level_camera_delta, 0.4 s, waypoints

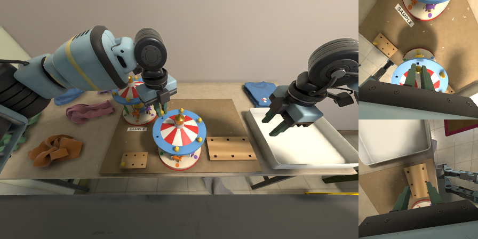R 299 321 227, 0 100 0, 1 0 -100, 43. L -64 322 292, 1 100 -1, 81 0 59, 14. Base. Head 0 51. Camera 534, 0 78 62, 100 0 0

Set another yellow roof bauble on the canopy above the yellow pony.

R500500500 L500504500500500500486 B500500500
